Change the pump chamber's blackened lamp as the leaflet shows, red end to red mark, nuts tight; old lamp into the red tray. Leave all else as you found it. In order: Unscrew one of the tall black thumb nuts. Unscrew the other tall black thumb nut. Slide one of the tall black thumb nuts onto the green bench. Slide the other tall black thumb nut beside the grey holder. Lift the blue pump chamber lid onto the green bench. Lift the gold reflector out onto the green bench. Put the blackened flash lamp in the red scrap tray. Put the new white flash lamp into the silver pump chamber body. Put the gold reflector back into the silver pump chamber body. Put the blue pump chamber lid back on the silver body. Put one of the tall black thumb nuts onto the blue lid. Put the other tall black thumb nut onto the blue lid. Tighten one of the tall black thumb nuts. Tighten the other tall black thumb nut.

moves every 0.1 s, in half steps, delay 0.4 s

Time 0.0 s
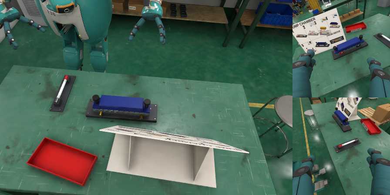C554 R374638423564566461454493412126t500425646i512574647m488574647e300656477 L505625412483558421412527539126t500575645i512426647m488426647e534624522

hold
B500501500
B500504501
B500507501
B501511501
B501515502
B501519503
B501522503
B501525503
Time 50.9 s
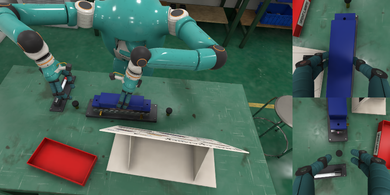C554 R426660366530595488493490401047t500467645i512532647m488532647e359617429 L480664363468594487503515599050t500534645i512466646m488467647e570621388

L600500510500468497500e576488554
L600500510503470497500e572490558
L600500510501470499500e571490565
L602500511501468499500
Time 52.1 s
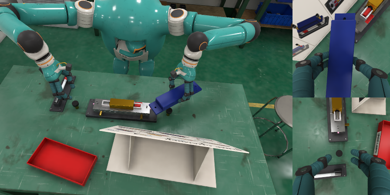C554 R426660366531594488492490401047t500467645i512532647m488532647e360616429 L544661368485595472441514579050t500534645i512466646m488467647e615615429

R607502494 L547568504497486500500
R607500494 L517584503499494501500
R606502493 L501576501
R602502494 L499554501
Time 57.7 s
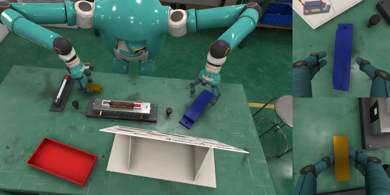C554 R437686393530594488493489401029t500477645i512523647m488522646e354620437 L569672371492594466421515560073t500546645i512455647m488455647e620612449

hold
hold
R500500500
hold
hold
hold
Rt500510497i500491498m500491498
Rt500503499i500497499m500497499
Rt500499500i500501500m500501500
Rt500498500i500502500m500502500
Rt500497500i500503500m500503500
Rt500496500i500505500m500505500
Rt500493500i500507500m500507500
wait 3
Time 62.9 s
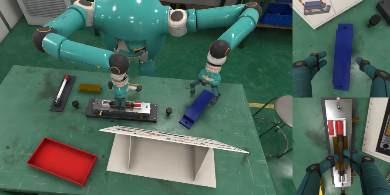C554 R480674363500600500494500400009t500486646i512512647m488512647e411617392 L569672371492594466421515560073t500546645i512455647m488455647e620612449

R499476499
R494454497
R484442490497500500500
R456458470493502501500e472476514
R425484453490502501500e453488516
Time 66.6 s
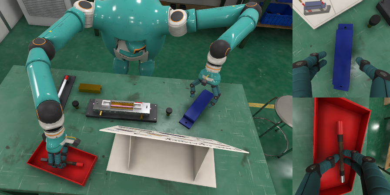C554 R427686303496594466489466407009t500487645i512513646m488513647e401630393 L569672371492594466421515560073t500546645i512455647m488455647e620612449

Rt500497501
R500478500t500497501e501484501
R500440500e504464504
R494414511500494503500t500496500i500503500m500504500e493452507
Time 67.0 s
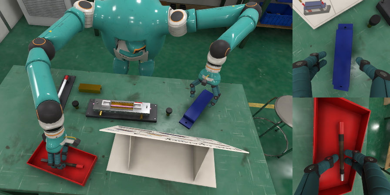C554 R427686303496594466489466407014t500484645i512516646m488515647e401630393 L569672371492594466421515560073t500546645i512455647m488455647e620612449

R492414531504484507500
R485440558510470513500t500498500i500503500
R477474585513456518500
R472500602516446521500
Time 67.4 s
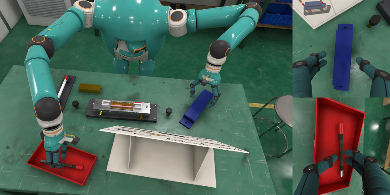C554 R427677303496594466490465407017t500482645i512516646m488516647e401623394 L569672371492594466421515560073t500546645i512455647m488455647e620612449

R472506608520444520500e427484548
R473506606520444517500e435484548
R475506605520442517500e442490547
R473506606520442517500e446492548
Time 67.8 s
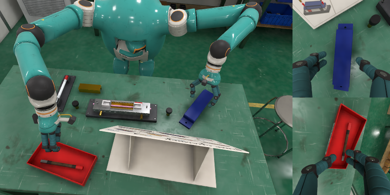C554 R424667315494595470513471405023t500479645i512519646m488519647e392618399 L569672371492594466421515560073t500546645i512455647m488455647e620612449

R473506606521442516500e449492551
R473506606521442513500e453492552
R473506606523442511500
R473506606524442510500
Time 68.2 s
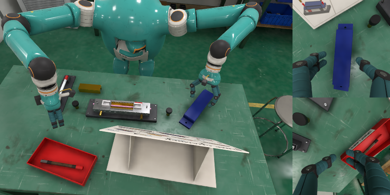C554 R417668342491598481560490421024t500479645i512520646m488520647e373615413 L569672371492594466421515560073t500546645i512455647m488455647e620612449

R473506606524442507500
R476506598520446506500
R480506582518454504500
R487504552514470503500
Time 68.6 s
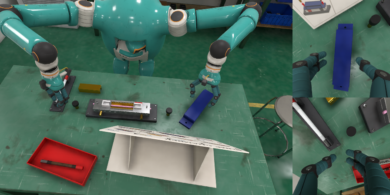C554 R411668366488599491589507455024t500479645i512520646m488520647e363613425 L569672371492594466421515560073t500546645i512455647m488455647e620612449

R493500521507488501500
R499500504
hold
Rt500501500i500499500m500499500
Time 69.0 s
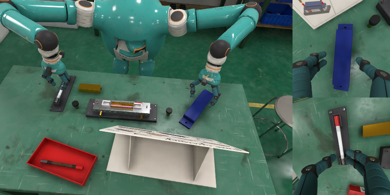C554 R406669385486599499599514492024t500479645i512520646m488520647e357613435 L569672371492594466421515560073t500546645i512455647m488455647e620612449

R501514501t500502499m500498499
R501532501t500506499i500496499m500495499
R499540501t500502500i500499500m500498500
R499538501t500505499i500496499m500496499
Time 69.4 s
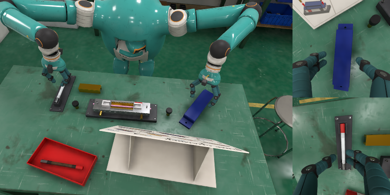C554 R406669387485599501599515495024t500479645i512520646m488520647e357613435 L569672371492594466421515560073t500546645i512455647m488455647e620612449

R501532501t500498501i500501501m500502501
R501530499t500499501i500500501m500500501
R500520500t500503501i500496501m500496501
R500508500i500495500e501492501
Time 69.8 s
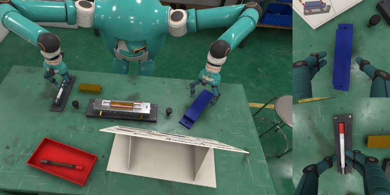C554 R406676387485599501599515495017t500483645i512517646m488516646e357616434 L569672371492594466421515560073t500546645i512455647m488455647e620612449

Rt500505500i500494500m500494500e501492501
Rt500505500i500494500m500494500
Rt500500499i500497499m500498499
Rt500505498i500497498m500496498
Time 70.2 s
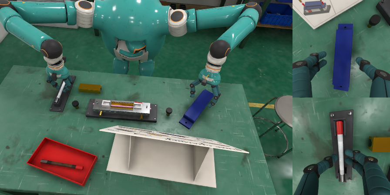C554 R406681387485599501599515495013t500484646i512515647m488515647e357616434 L569672371492594466421515560073t500546645i512455647m488455647e620612449

Rt500509496i500495497m500494497
Rt500512495i500493497m500492497
R500494500
R500486500t500510496i500492497
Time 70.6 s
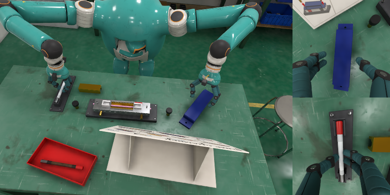C554 R406681387485599501599515495009t500486646i512512647m488512647e357616434 L569672371492594466421515560073t500546645i512455647m488455647e620612449

R504466499
R511446497
R530434490500504500500
R554430483499510499500
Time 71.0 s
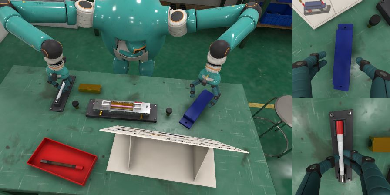C554 R406681387485599501599515495007t500488645i512512647m488511647e357616434 L569672371492594466421515560073t500546645i512455647m488455647e620612449

R576446474497528497500
R592474470493550496500e559480429
R598494467492562494500
R599502466492566494500
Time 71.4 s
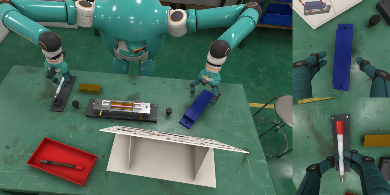C554 R411668386486599501599514492007t500488645i512512647m488511647e361612429 L569672371493594466421515560073t500546645i512455647m488455647e620612449

R599504466493570493500
R599504466493570493500e575490445
R600504467493570493500e576488452
R600502467493570493500e576492457
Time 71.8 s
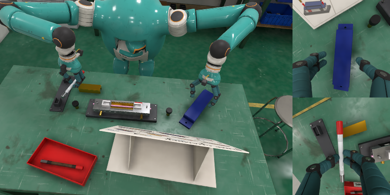C554 R431663379489599501589510455007t500488645i512512647m488511647e375609413 L569672371493594466421515560073t500546645i512455647m488455647e620612449

R599502466496570493500e581494462
R599504466496568493500e582498466
R592504470496564493500e576496474
R579502474497556494500
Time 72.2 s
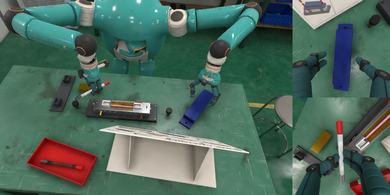C554 R454664371494600501553504416007t500488645i512512647m488511647e392607402 L569672371493594466421515560073t500546645i512455647m488455647e620612449

R551500483499536496500
R521500493497514497500
R501500499499504499500
R499500501
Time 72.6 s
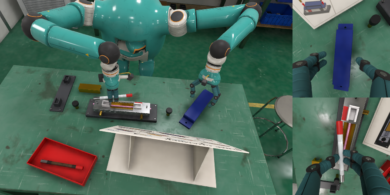C554 R475665364499600501506501400007t500488645i512512647m488511647e410607396 L569672371493594466421515560073t500546645i512455647m488455647e620612449

hold
R500506500499498501500
R499518499500498506500
R499524499500500508500m500491496
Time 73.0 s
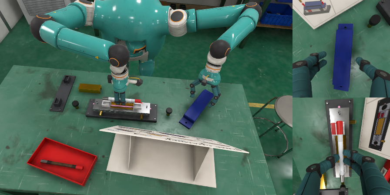C554 R480665363500600500494500400007t500488645i512512647m488511647e412607395 L569672371492594466421515560073t500546645i512455647m488455647e620612449

R500524500500500506500
R500520500500500503500
R500516500
R501512501
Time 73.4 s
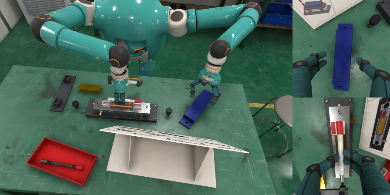C554 R479668363497600500495500400007t500488645i512512647m488511647e414608394 L569672371492594466421515560073t500546645i512455647m488455647e620612449

R503510500
R503510500500500494500
R500510500500500492500
R497508500499500493500
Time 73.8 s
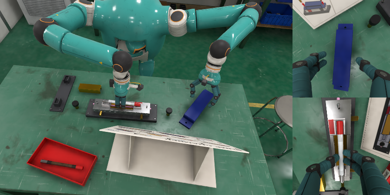C554 R479672363495600500495500400007t500487645i512512647m488511647e414610394 L569672371492594466421515560073t500546645i512455647m488455647e620612449

hold
hold
Rt500509496i500493497m500492497
Rt500504499i500497499m500496499
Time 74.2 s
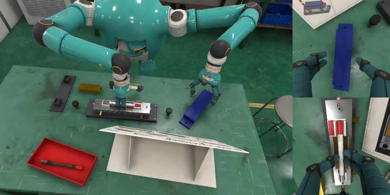C554 R480674363499600500495500400007t500487645i512511647m488511647e412611394 L569672371492594466421515560073t500546645i512455647m488455647e620612449

Rt500499500i500501500m500501500
Rt500498500i500502500m500502500
Rt500497500i500503500m500503500
Rt500497500i500503500m500503500
Rt500498500m500503500
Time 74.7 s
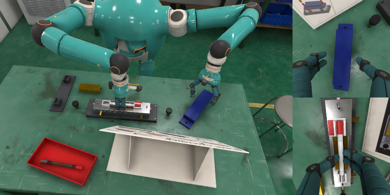C554 R480674363500600499495499400008t500487646i512512647m488511647e411611394 L569672371492594466421515560073t500546645i512455647m488455647e620612449

hold
hold
R500488500t500498500
R500468500
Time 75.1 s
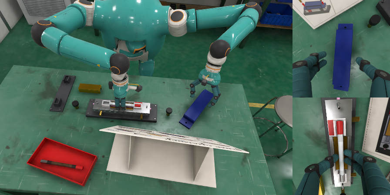C554 R480674363500600499495499400013t500484645i512515647m488515647e411611394 L569672371492594466421515560073t500546645i512455647m488455647e620612449

R489454509500500497500t500491500i500508500m500508500e486474511
R473450518500500494500t500484500i500516500m500516500e460470520
R451466533496500490500
R431490547494500486500
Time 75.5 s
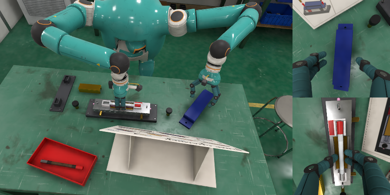C554 R480671363500600499495499400016t500483645i512516647m488516647e412610394 L569672371492594466421515560073t500546645i512455647m488455647e620612449

R419506555496500484500
R418510557494500483500
R421508557494500483500
R421508557496500484500e398510585
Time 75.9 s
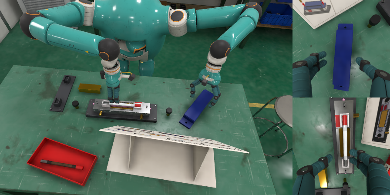C554 R470664370507600496494497400046t500468645i512531647m488531647e396606400 L569672371492594466421515560073t500546645i512455647m488455647e620612449

R421508557496500484500e404508599
R421510557494500483500
R434522547496500487500
R455542531499500490500
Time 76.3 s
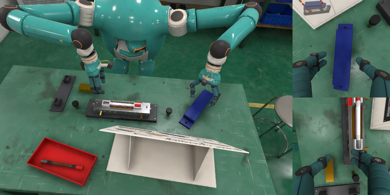C554 R452666382520598491494493400048t500467645i512532647m488532647e371609417 L569672371492594466421515560073t500546645i512455647m488455647e620612449

R477540514
hold
R500502500
hold
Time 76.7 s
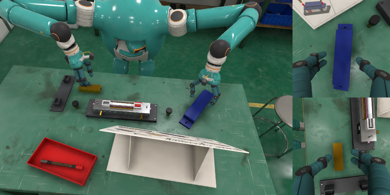C554 R438671392530595488493489401048t500467645i512532647m488532647e356613438 L569672371492594466421515560073t500546645i512455647m488455647e620612449

R500500500t500501500i500499500m500498500
R500518500t500502499i500498499m500497499
R499546499t500507499i500494499m500494499
R499556499t500502500i500498500m500497500
R500550500t500499500i500501500m500501500
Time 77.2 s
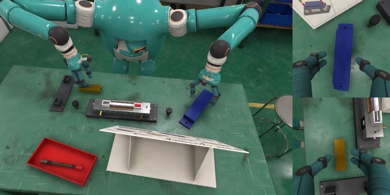C554 R437673393530595488493490401048t500467645i512532647m488532647e355614439 L569672371492594466421515560073t500546645i512455647m488455647e620612449

R501532501t500498500
R500514500t500499500i500501500
hold
R500500500m500499500
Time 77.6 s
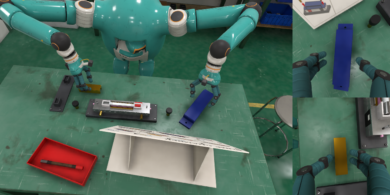C554 R437683393530595488493490401040t500471645i512528646m488528647e355617437 L569672371492594466421515560073t500546645i512455647m488455647e620612449

Rt500504500i500496500m500495500
hold
Ri500496500m500495500
Rt500504500i500496500m500495500
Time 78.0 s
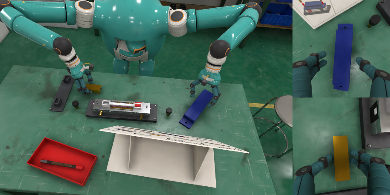C554 R437686393530595488493490401043t500469645i512530646m488530646e355617437 L569672371492594466421515560073t500546645i512455647m488455647e620612449

Ri500496500m500495500
Rt500503501i500496500m500500501
Rt500499500i500501500m500499499
Rt500505498i500496499m500494498
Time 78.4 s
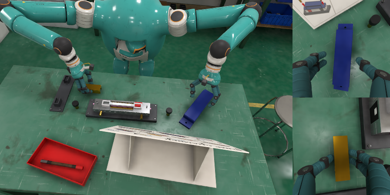C554 R437686393530595488493490401034t500474645i512525646m488524647e355617437 L569672371492594466421515560073t500546645i512455647m488455647e620612449

Rt500511497i500492498m500490497
Rt500515496i500489497m500488497
R500484500t500514496
R500458500t500514495i500489497m500487496
R501428499
R501406499
R520412486500500503500e518466482
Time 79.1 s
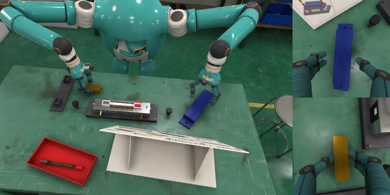C554 R437685393530595488493490401029t500476645i512523646m488522646e355617437 L569672371492594466421515560073t500546645i512455647m488455647e620612449

R551436463e542474435
R575464448500500506500e562480407
R586488439500500506500
R589496436500500506500
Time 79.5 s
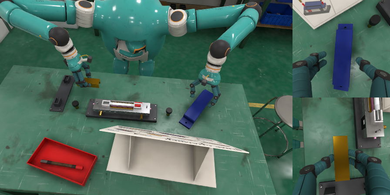C554 R437668392530595488492489401029t500476645i512523646m488522646e357612437 L569672371492594466421515560073t500546645i512455647m488455647e620612449

R590498438500500506500
R590498438500500506500
R590500438499500504500e600492436
R575510448499500504500e583496453
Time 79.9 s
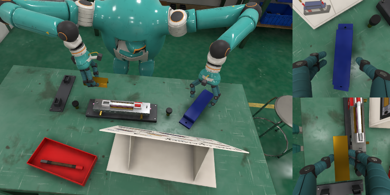C554 R454662380526596488493490401029t500476645i512523646m488522646e373609415 L569672371493594466421515560073t500546645i512455647m488455647e620612449

R552524462e559504469
R528524477499500501500e533512482
R510510493e508506494
hold
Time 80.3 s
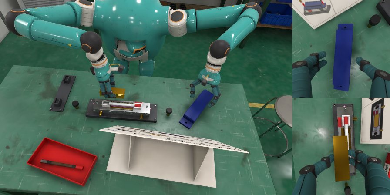C554 R474662367522597489494490401029t500476645i512523646m488522646e394608401 L569672371493594466421515560073t500546645i512455647m488455647e620612449

hold
R500502500 L500504500
R501506499 L501516499
R500510500 L500528497
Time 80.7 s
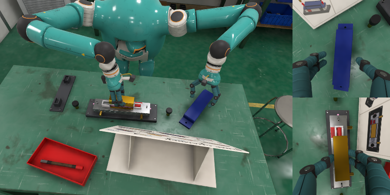C554 R480666363521597489494490401029t500476645i512523646m488522646e398609398 L569672371492594466421515560073t500546645i512455647m488455647e620612449

R500510500 L499534499
R500510500 L500536500
R503510500 L500532500
R503510500501500499500 L500524500
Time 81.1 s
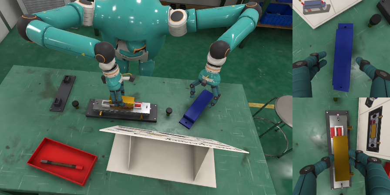C554 R480667363521597489494490401029t500476645i512523646m488522646e398610398 L569674370493594466421515560073t500546645i512455647m488455647e620612449

R501510499501500496500 L500522500
R500508500500500492500 L500520500
R499508501499500490500 L499514501
R496510501499500490500
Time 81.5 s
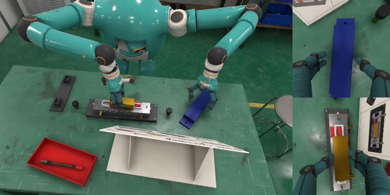C554 R480670363521597489494490401029t500476645i512523646m488522646e398611398 L569682370492594467421515560073t500546645i512455647m488455647e620613447

R497510500500500492500
R497508500500500494500
R499504501500500497500
R500500500
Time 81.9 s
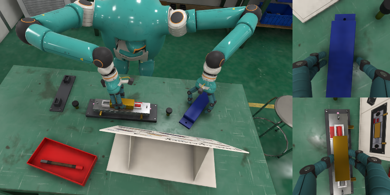C554 R480672363526596489493490401029t500476645i512523646m488522646e394614399 L569685370493594467421515560073t500546645i512455647m488455647e620614447

hold
hold
Rt500507498i500495499m500494499 Lt500495500i500505500m500505500
Rt500499500i500499500m500499500
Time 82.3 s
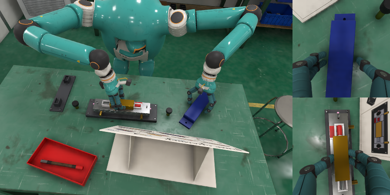C554 R479673363530595489493490401029t500476645i512523646m488522646e393615399 L569685370492594466421515560073t500546645i512455647m488455647e620614447

Rt500499500i500501500m500501500 Lt500495500i500505500m500505500
Rt500498500i500503500m500503500 Lt500495500i500505500m500505500
Rt500497500i500504500m500504500 Lt500495500i500505500m500505500
Rt500495500i500505500m500506500 Lt500495500i500505500m500505500
Lt500495500i500505500m500505500
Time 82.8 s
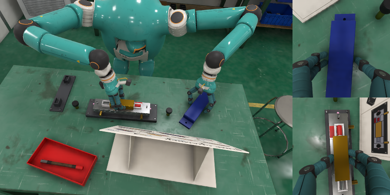C554 R479673363530595489493490401032t500474645i512524646m488523647e393615399 L569685370492594466421515560065t500541645i512459647m488460647e620614447

Lt500495500i500505500m500505500
Lt500499500i500501500m500501500
Ri500501500 Lt500489498i500508499m500508499
Lt500479494i500516496m500516496
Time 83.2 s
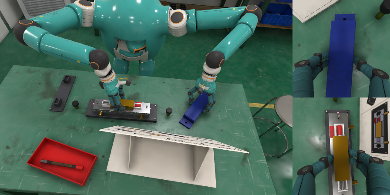C554 R479673363530595489493490401041t500470645i512528647m488529647e393615399 L569685370492594466421515560054t500536646i512464647m488465647e620614447

Lt500472491i500522494m500522494
R499480501500498500500 L500486500
R497444500497496500500 L500462500t500472491i500523494m500522494
R477434500490474504500t500501500i500499500m500499500 L501434499i500522495m500522495
R448456504482438513500e466486523 L500408500
R426482506475414517500e451496530 L482402499501504499500
R419496504472406520500e446506531 L455416497503514497500
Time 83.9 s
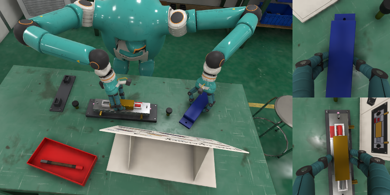C554 R479670363530595489494490401044t500469645i512530647m488530647e393613400 L569683370492594467421515560050t500534645i512466646m488467646e620613447

R417502504473404521500e448510533 L428444493503522497500
R419502504476402521500e453508533 L408476490503528497500
R421502506476402521500 L397494490504532499500
R421502506477402523500 L395498489503532500500e463520407
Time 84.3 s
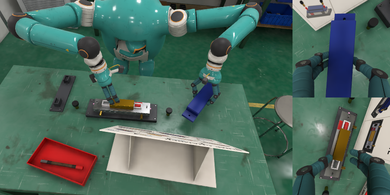C554 R467661363527596488543477413042t500470645i512529647m488529647e383612406 L566664370492594467423515562050t500534645i512466646m488467646e619613445

R419502504480402523500 L397498490500532500500e452516410
R419500504480400523500 L397498490500532500500e448516414
R422500504482404521500 L395498492500532500500e440512418
R428502504484410521500 L395498492501532501500e435510424
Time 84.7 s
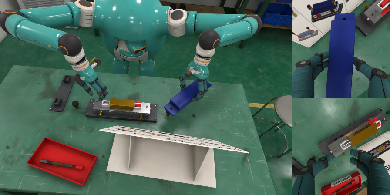C554 R449662365521597487592476471042t500470645i512529647m488529647e372614414 L545660368486595472439514578050t500534645i512466646m488467646e612618424

R448502504490432516500 L397498490501534501500e428512428
R476500501496468507500 L397498490499534501500e424508435
L397498490497532503500e424506444
L397498490497532503500
